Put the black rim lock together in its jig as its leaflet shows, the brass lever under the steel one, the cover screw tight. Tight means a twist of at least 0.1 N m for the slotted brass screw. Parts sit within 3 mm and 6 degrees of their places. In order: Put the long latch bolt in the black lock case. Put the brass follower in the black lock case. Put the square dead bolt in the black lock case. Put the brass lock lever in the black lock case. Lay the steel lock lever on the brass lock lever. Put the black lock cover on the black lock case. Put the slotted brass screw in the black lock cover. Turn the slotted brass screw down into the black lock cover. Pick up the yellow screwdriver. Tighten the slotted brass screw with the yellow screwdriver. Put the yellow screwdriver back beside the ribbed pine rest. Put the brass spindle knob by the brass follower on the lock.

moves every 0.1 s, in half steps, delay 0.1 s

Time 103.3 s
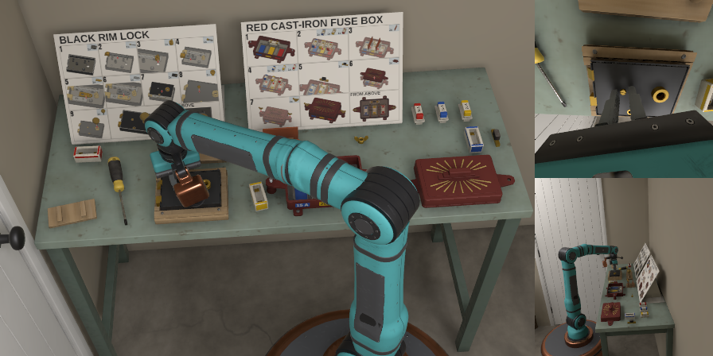C552 R432864532500600500588500548017

R502498499500492500483
R500498497500558500500
R500498497502604499500
R500498497500630500500
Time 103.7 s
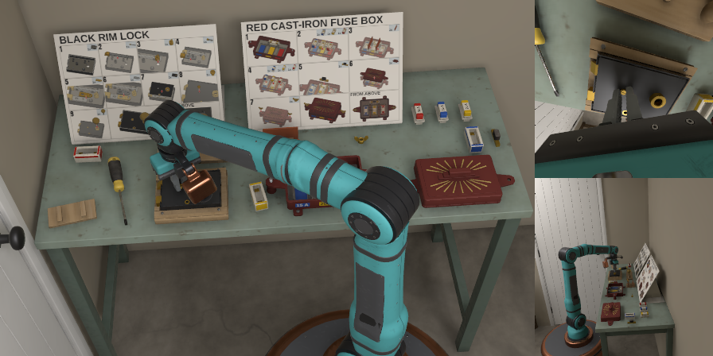C552 R432864532500600500593500537009

R500498497500642500500
R500498497500646500500
R502498499500646500500
R502498499500646500500
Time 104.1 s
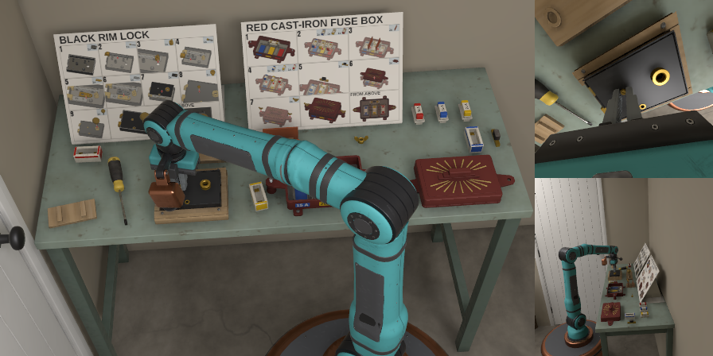C552 R431864532500600500592500461009

R502498499500646500500
R503498498500648500500
R503498498500648500500
R503498498499648498500
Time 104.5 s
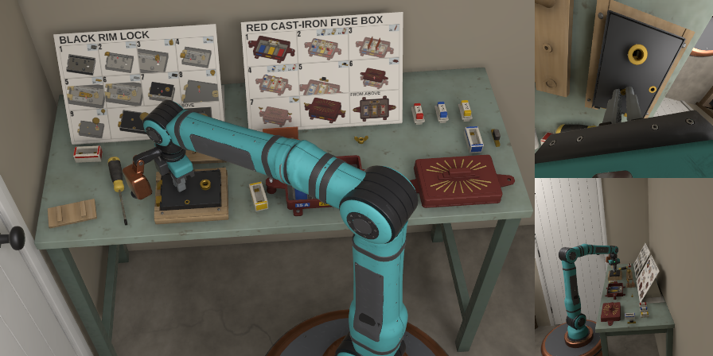C552 R431864532500600500545500411009

R506498498499646498500
R506498498499646498500
R505498496500646497500
R506498495500646497500
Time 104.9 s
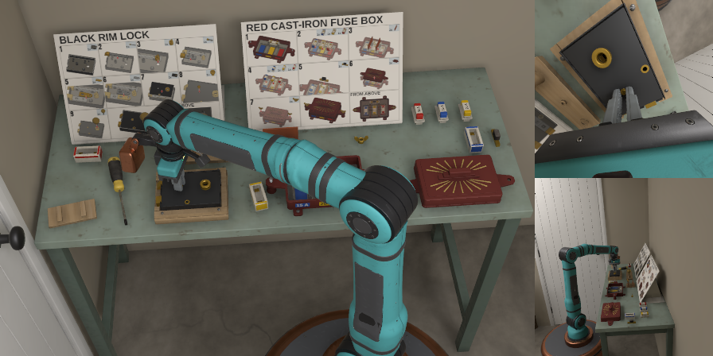C552 R431864533499600500466500406009

R506498495499646498500
R506498495499646498500
R506498495499648498500
R505498494499648498500
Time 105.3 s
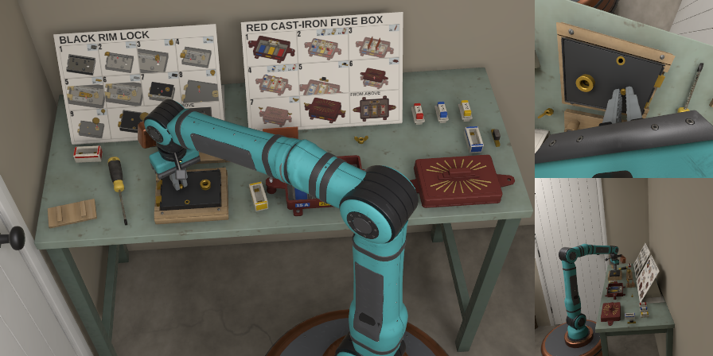C552 R431864533499600500405499468009

R505498494499646498500
R504498492499646498500
R504498492499646498500
R504498492499646498500
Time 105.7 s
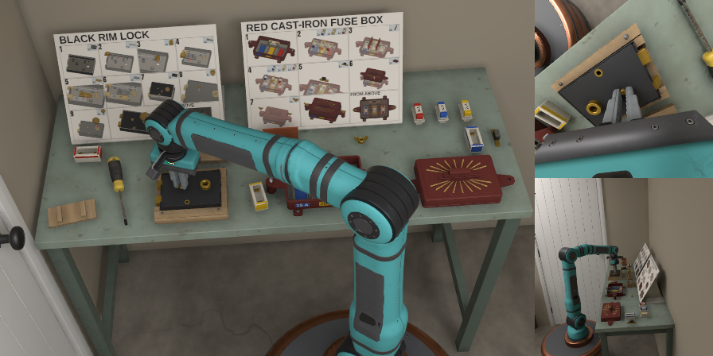C552 R432864533500600501411500546009

R502498493497646500500
R502498493497646500500
R502498493497646500500
R501498492500642500500
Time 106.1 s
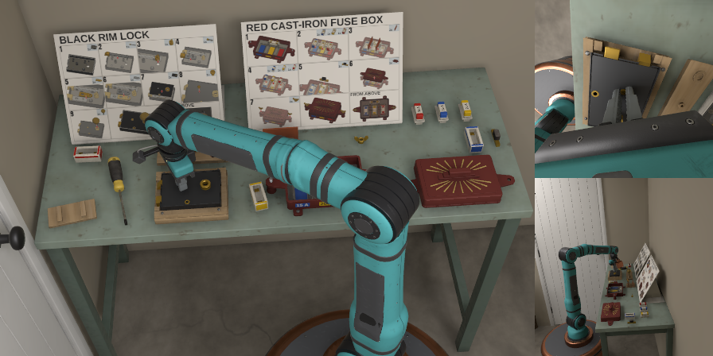C552 R432864533500600500462500593009

R500498493500628500500
R501498494498606501500
R501498494498568501500
R501498494498536501500
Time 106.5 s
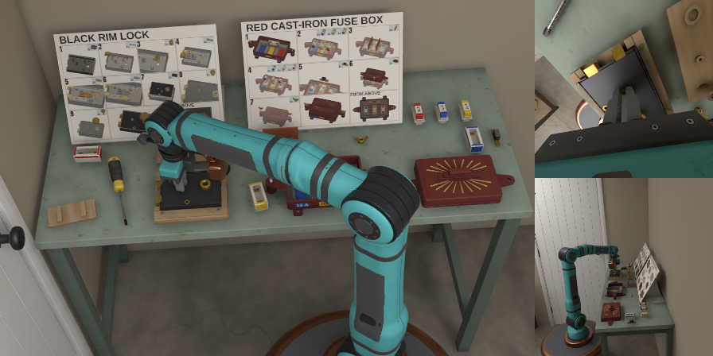C552 R432864532500600500533500595009

hold
hold
hold
hold
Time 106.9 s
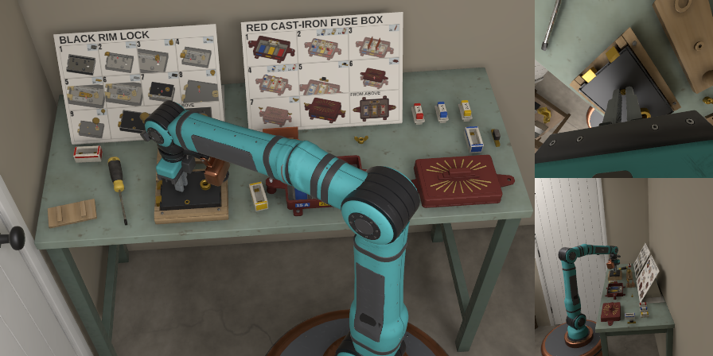C552 R432864532500600500539500592009

R500498497500500500500
hold
hold
hold
R500498497500500500500
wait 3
R500498497498468501510
R500498497498436501508
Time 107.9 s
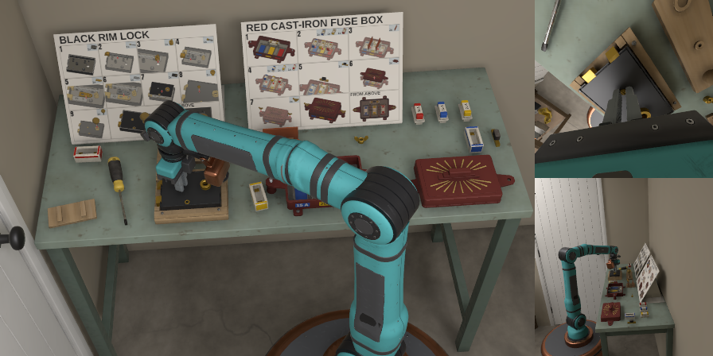C552 R432864532500600500537500593009

R500498497498400501500
R502498499500376500500
R502498499500362500500
R502498499500356500500
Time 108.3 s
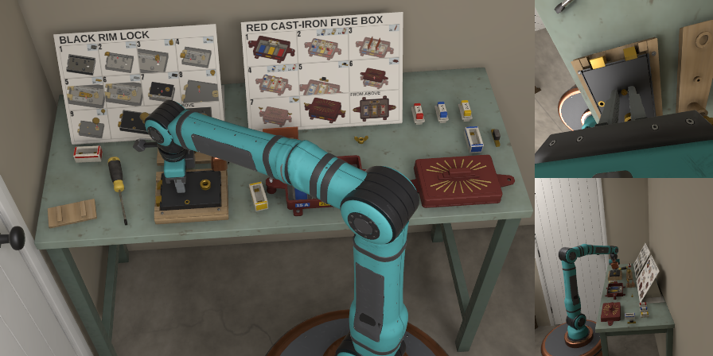C552 R432864532500600499477501597017

R500498497500354500500
R500498497501354502500
R500498497501354502500
R500496500501354502500
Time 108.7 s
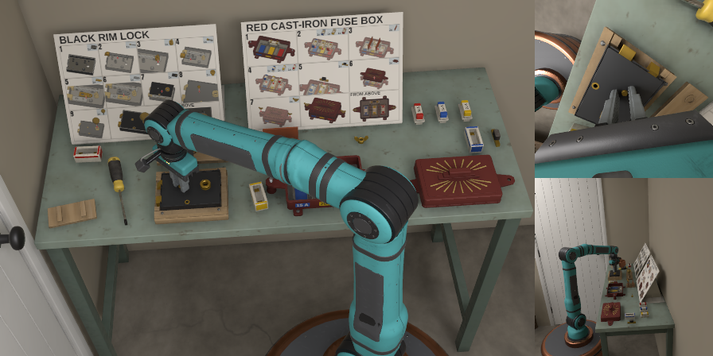C552 R432864532500600499414500552017

R500496500500352500500
R499496498500352500500
R500498497500354500500
R500498497501354502500
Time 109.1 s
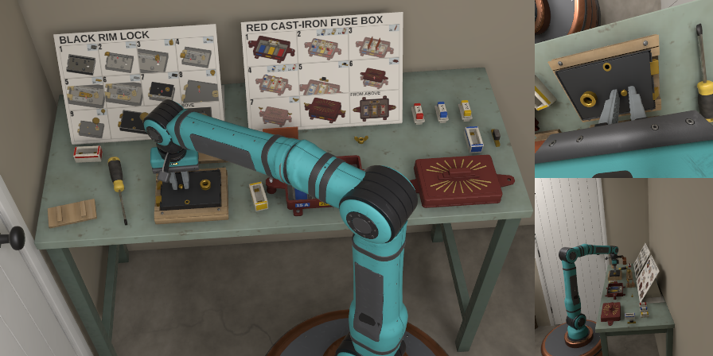C552 R431864533501600500404501474017

R500498497500354503500
R500498497498354501500
R500498497498354501500
R500498497500354500500
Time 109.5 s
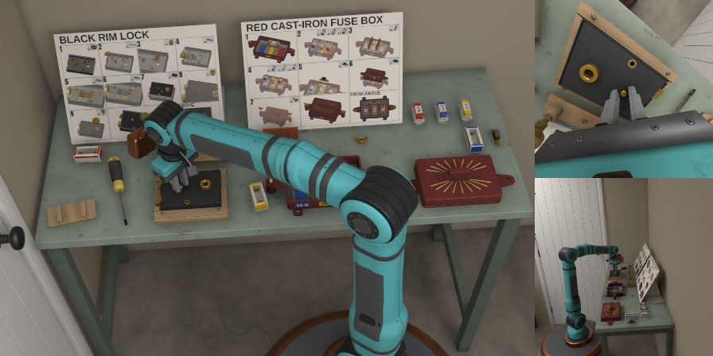C552 R431864532500600500443500418017

R502498496500352500500
R502496496500352500500
R502496496498352501500
R502496496498354501500
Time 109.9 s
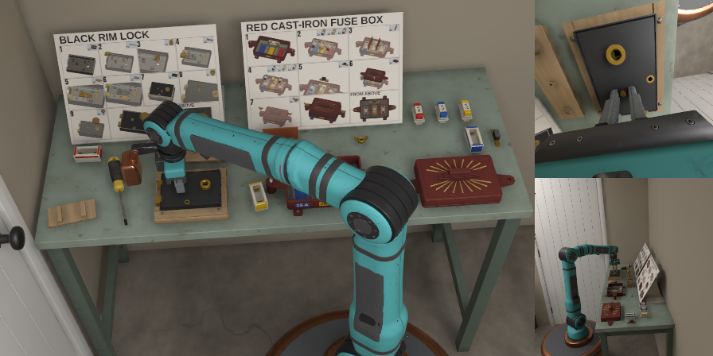C552 R431864532500600500530500405017

R502498496498354501500
R502498496500354500500
R500498497500354500500
R502498499500354500500
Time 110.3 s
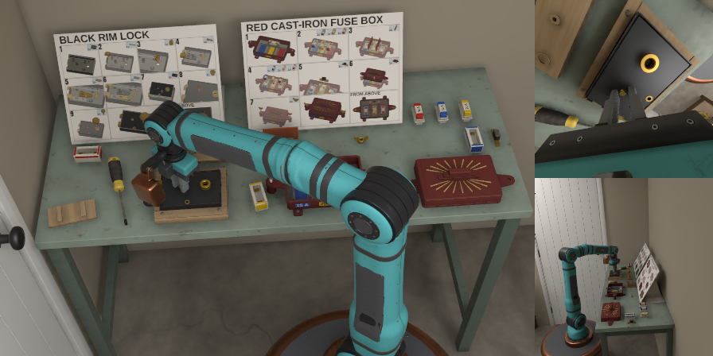C552 R432864532500600500590500455017

R502498499500354500500
R503498498500354500500
R503498498500362500500
R503496498500378500500
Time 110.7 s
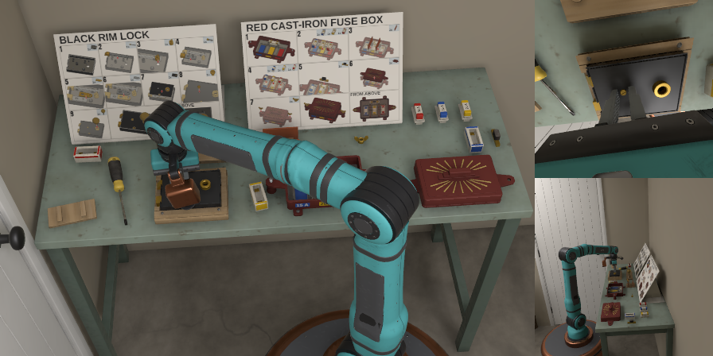C552 R432864532500600500594500533017

R502496499500428500500
R500496497500494500482
R500498497500558500500
R500498497502604499500
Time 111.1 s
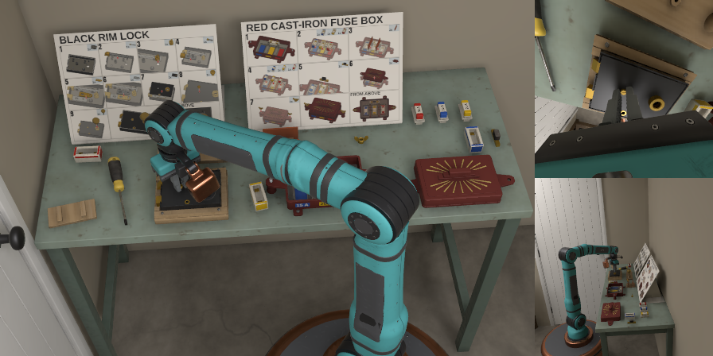C552 R432864532500600500586500551009

R500498497502630499500
R500498497500642500500
R500498497500646500500
R502498499500646500500
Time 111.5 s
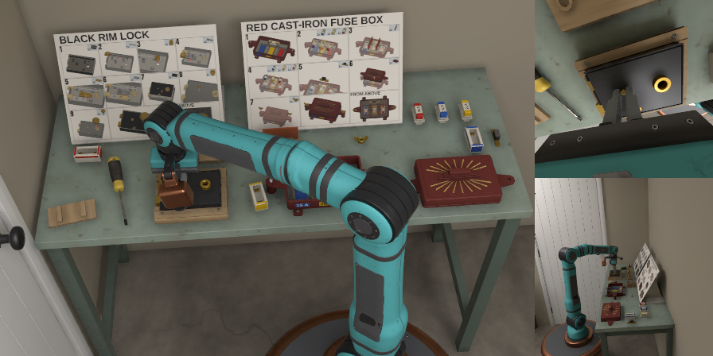C552 R431864532500600500598500480009

R502498499500646500500
R502498499500646500500
R503498498500646500500
R503498498502646499500
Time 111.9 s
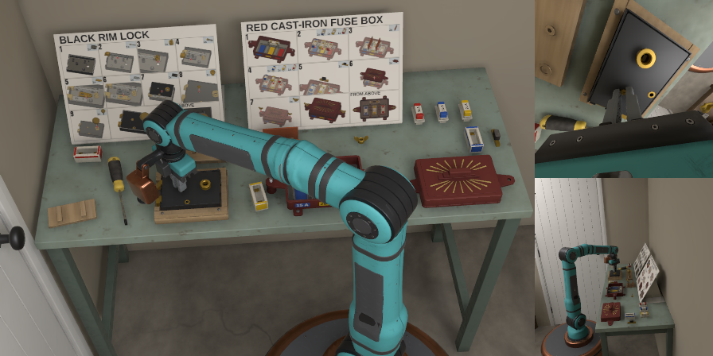C552 R431864532500600499562500421009

R503498498502646499500
R505498496502648499500
R505498496502648499500
R505498496500648500500
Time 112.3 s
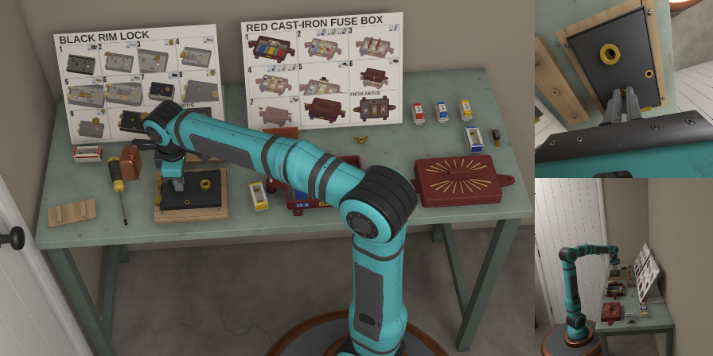C552 R431864533500600500486500401009

R506498495499646498500
R506498495499646498500
R506498495499646498500
R505498494499646498500
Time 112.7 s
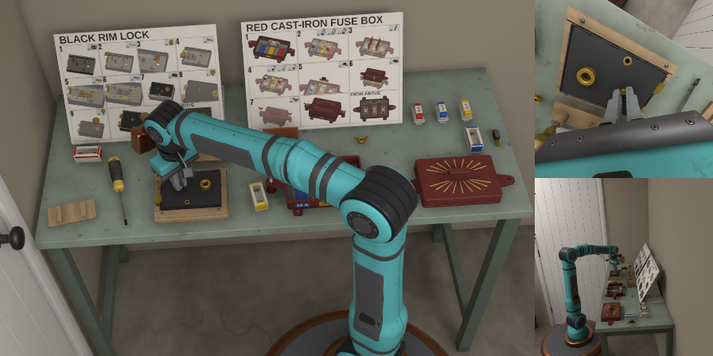C552 R431864533499600500414500450009

R505498494499646498500
R505498494499646498500
R504498492499646498500
R504498492497646500500
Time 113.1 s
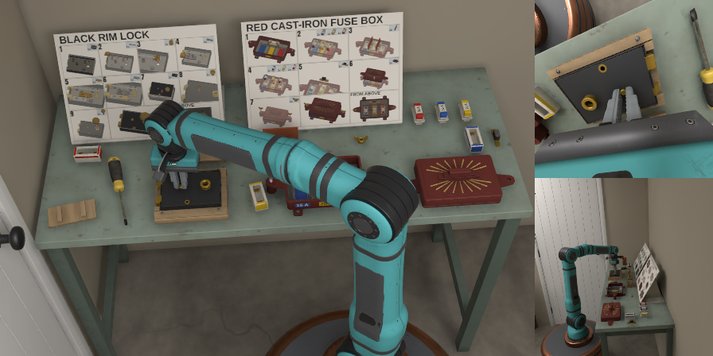C552 R431864533500600501402500517009

R504498492497648500500
R504498492497648500500
R501498492497646500500
R501498492497646500500
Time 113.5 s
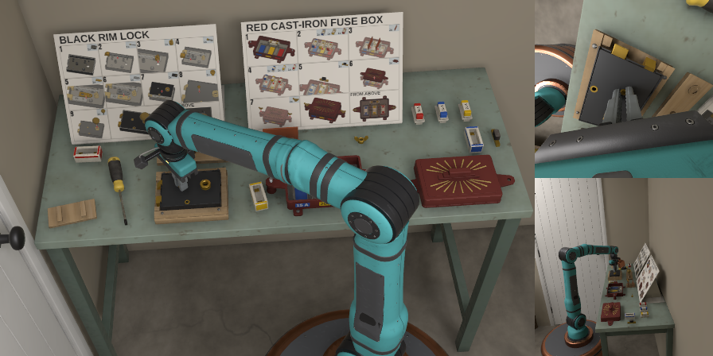C552 R432864533500600501445500583009

R501498492500642500500
R500498493500628500500
R501498494498606501500
R501498494498568501500
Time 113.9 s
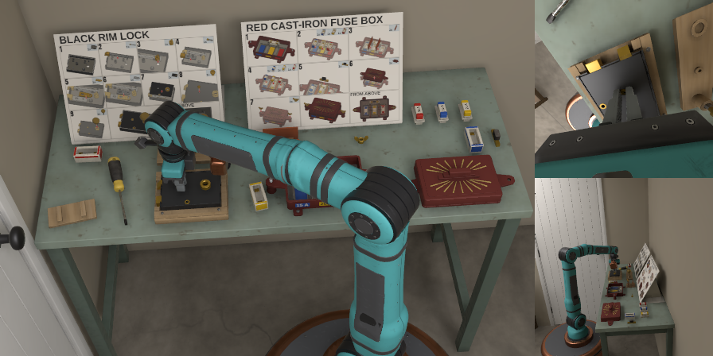C552 R432864532500600501523499597009

hold
hold
hold
hold
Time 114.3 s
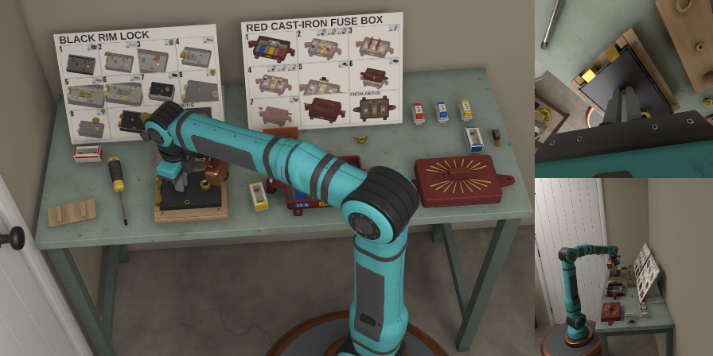C552 R432864532500600500538499592009

hold
R500498497500500500500
hold
hold
hold
R500498497500500500500
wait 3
R500498497498468501510
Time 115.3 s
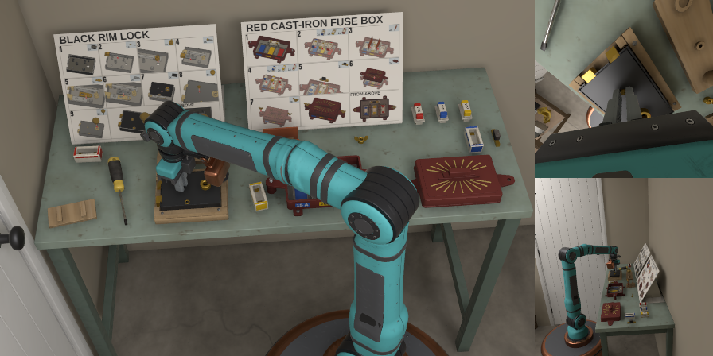C552 R432864532500600500539499592009

R500498497498436501508
R500498497498400501500
R502498499500378500500
R502498499500364500500
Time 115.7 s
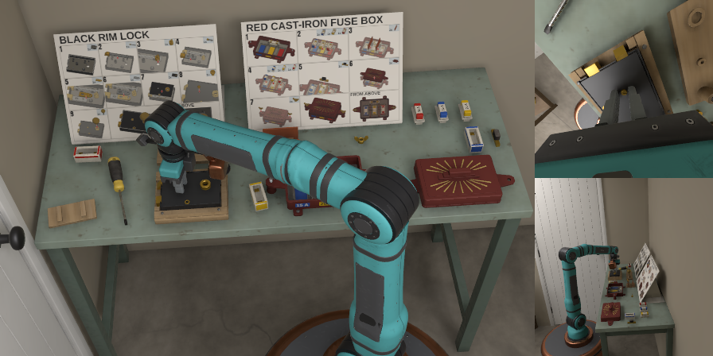C552 R432864532500600500505500600017

R502498499500356500500
R500498497500354500500
R500498497500354500500
R500498497501354502500
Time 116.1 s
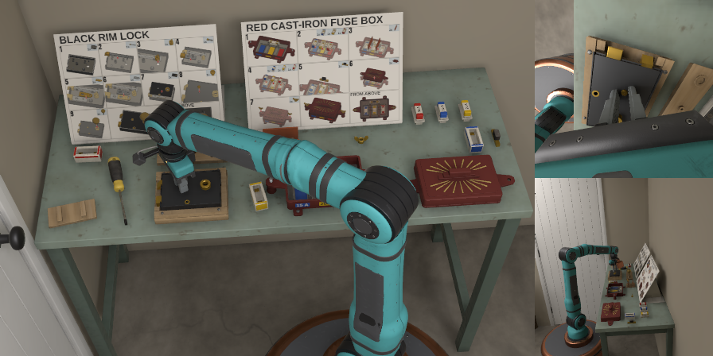C552 R432865532500600499433501574017

R500498500501354502500
R500496500501354502500
R499496498500354500500
R500496497500354500500
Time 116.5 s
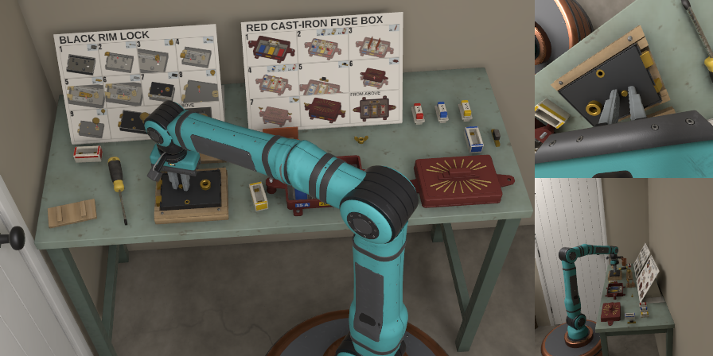C552 R432864533500600500400500504017

R500498497498354501500
R500498497498354501500
R500498497498354501500
R500498497500352500500
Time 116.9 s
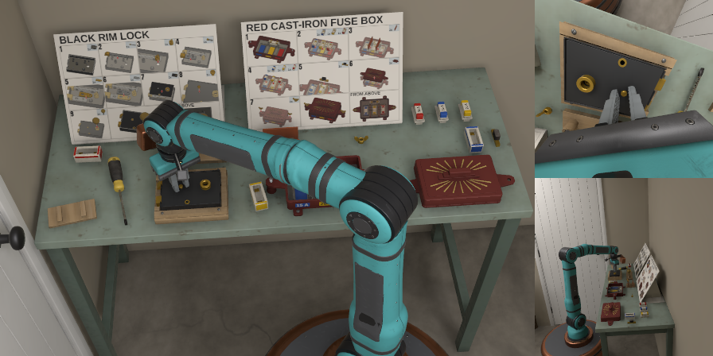C552 R431864533500600500428500431017

R502498496500352500500
R502498496500354500500
R502498496498354501500
R500496497498354501500
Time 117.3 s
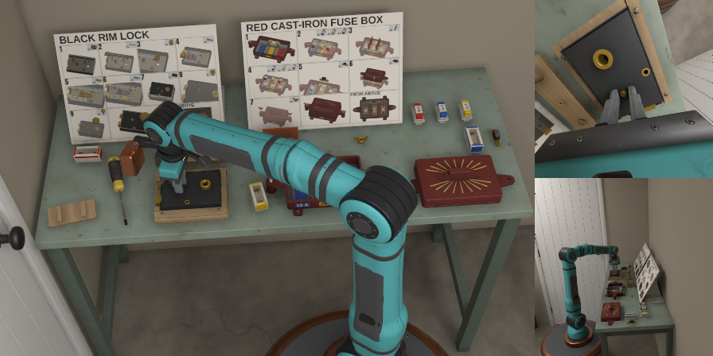C552 R431865532501600500500500400017

R500496497498354501500
R502496496498354501500
R502498496500354500500
R502498496500354500500
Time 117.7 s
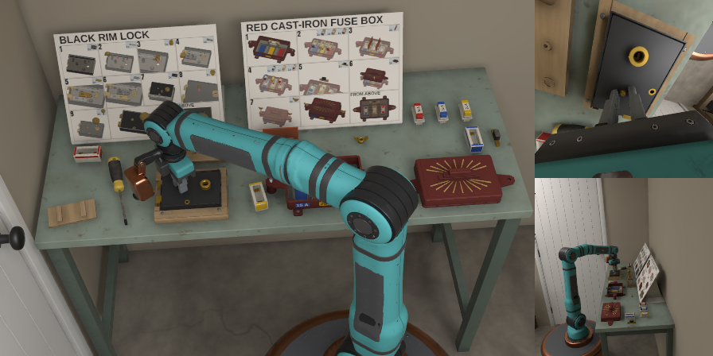C552 R431864532500600500565500424017

R503498498500354500500
R503498498500354500500
R503498498500354500500
R502498499500362500500
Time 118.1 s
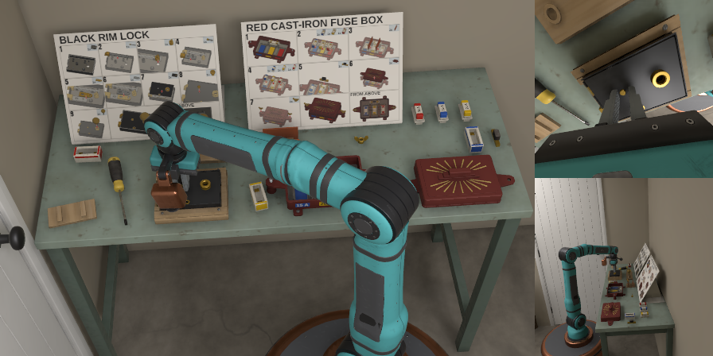C552 R432865532500600500600500493017

R502496499500378500500
R502496499500428500500
R500496497500492500483
R500498497500558500500
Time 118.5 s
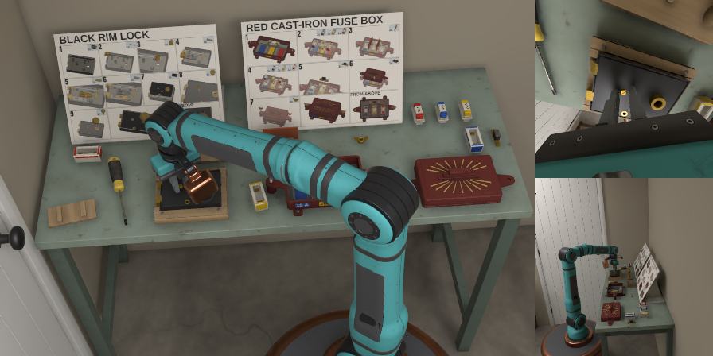C552 R432864532500600500582500557017

R500498497500604500500
R500498497500630500500
R500498497500642500500
R500498497500646500500
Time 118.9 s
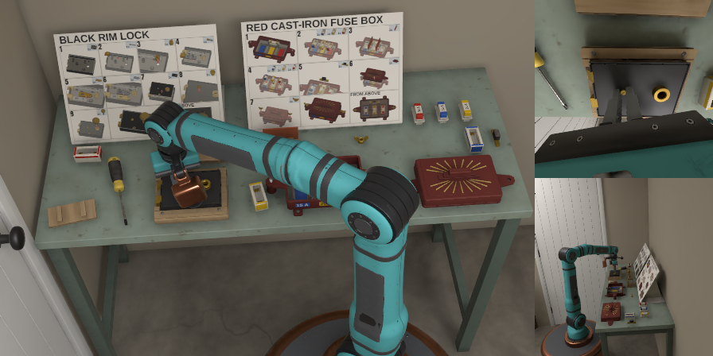C552 R431864532500600500600500510009

R502498499500648500500
R502498499500648500500
R503498498500648500500
R503498498500646497500
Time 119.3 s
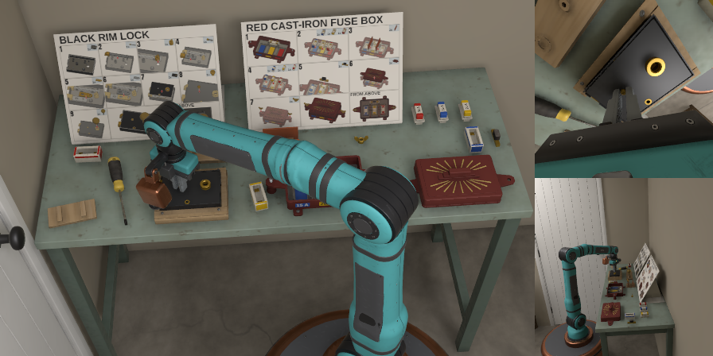C552 R431864532500600500582500443009

R504498499500646497500
R506498498499646498500
R506498498500648500500
R506498498500648500500
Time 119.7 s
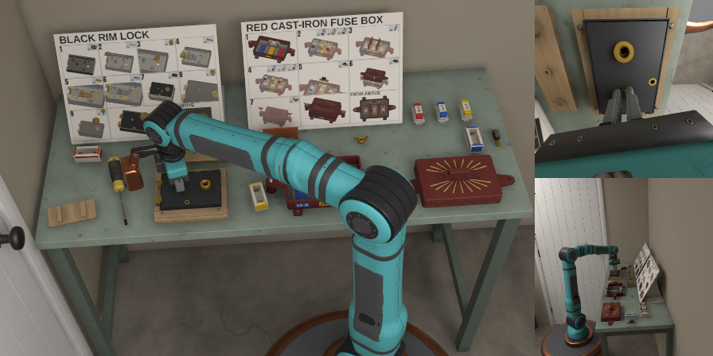C552 R431864533500600500506500400009

R506498495500648497500
R506498495499648498500
R506498495499648498500
R506498495499646498500
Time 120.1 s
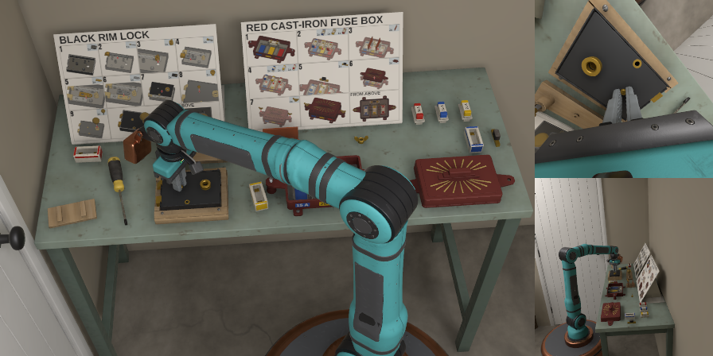C552 R431865533499600500440500420009

R507498492498646497500
R507498492498646497500
R507498492499648498500
R504498492499648498500
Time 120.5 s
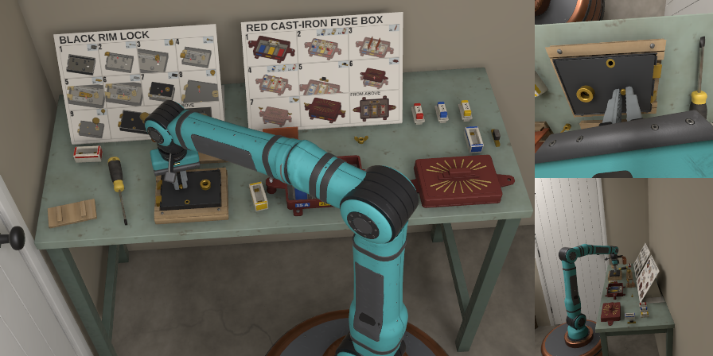C552 R431865533499600501400499498009

R504498492499648498500
R504498492497646500500
R504498492497646500500
R501498492497646500500
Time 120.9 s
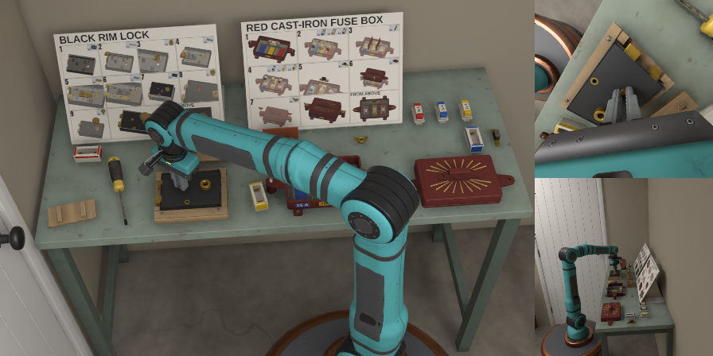C552 R432865533500600501429499571009

R501498492497646500500
R501498492497642500500
R500498493498630501500
R500498493498606501500
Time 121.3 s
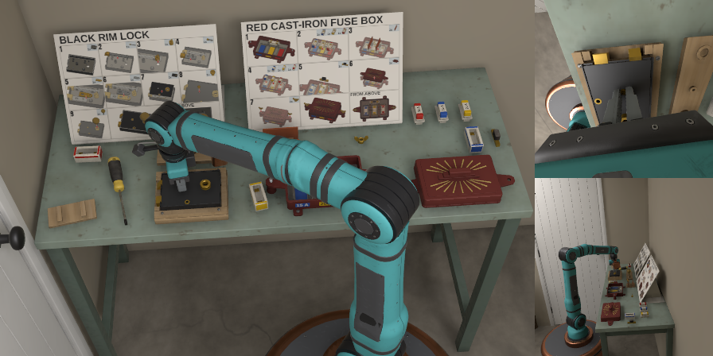C552 R432865533500600501500499600009

R501498494498568501500
R501498494498536501500
hold
hold
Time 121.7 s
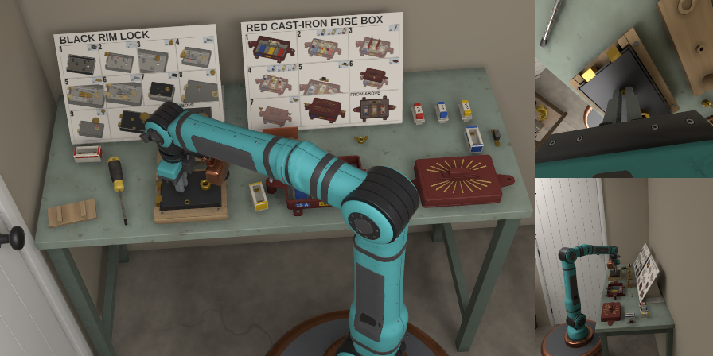C552 R432865532500600500538500593009

hold
hold
R500498497500500500500
hold
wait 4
